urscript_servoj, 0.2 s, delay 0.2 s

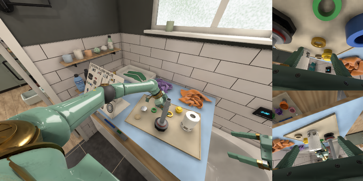R joints 74 69 -86 100 140 -54 -52, 471 -247 1016, 19 73 -65, -97 26 1, 110. L joints 73 21 -81 55 127 -65 -46, 594 54 945, 8 -65 -75, 99 12 0, 78. Torso joints 396. Base. Camera 122 42 1444, 68 38 -63, 49 -87 0
servoj([1.2872, 1.1997, -1.5062, 1.7408, 2.4433, -0.9387, -0.9140]) # right
rq_move(1) # right
servoj([1.2666, 0.3635, -1.4218, 0.9634, 2.2212, -1.1277, -0.8076]) # left
rq_move(75) # left
set_torso([0.396])
set_base([0.000, 0.000, 0.0000])

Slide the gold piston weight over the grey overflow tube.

servoj([1.2883, 1.1999, -1.5069, 1.7433, 2.4404, -0.9375, -0.9112]) # right
servoj([1.2088, 0.2586, -1.3957, 0.8065, 2.2053, -1.1082, -0.9017]) # left
